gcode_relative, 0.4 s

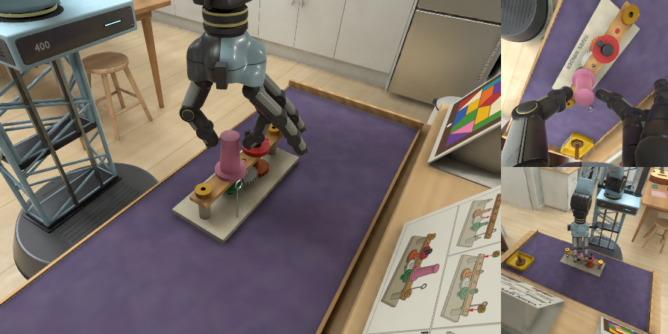R 693 -84 955, 3 1 -100, 90 43 3, 40, tips 0 -32 176, 30 118 162, 0 31 178, -30 117 163. Camera 934 -464 1277, -35 67 -65, 87 49 4

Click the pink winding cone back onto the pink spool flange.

G91 G1 X-0.4 Y-0.1 Z5.2 A0.0 B0.0 C0.0 S39.4
M100 (index) 0.0 1.4 -1.2
M100 (ring) 0.0 1.4 -0.6
